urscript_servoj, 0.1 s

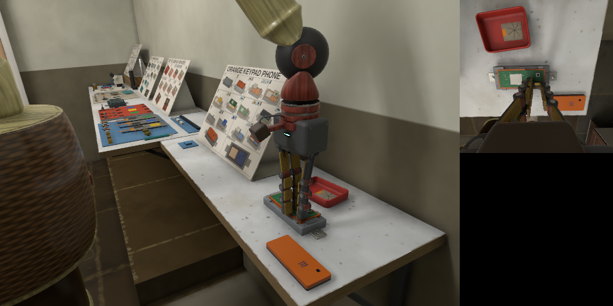R joints 46 38 30 76 0 35 -35, 476 -457 805, 0 0 -100, -19 -98 0, 17. Torso joints 249. Base. Camera 90 -770 1112, 55 75 -36, 79 -61 -6
servoj([0.8002, 0.6615, 0.5318, 1.3344, 0.0025, 0.6054, -0.6152])
rq_move(221)
set_torso([0.249])
set_base([0.000, 0.000, 0.0000])

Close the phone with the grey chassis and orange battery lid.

servoj([0.8015, 0.6539, 0.5302, 1.3383, 0.0030, 0.6105, -0.6167])
set_base([0.000, 0.000, 0.0001])
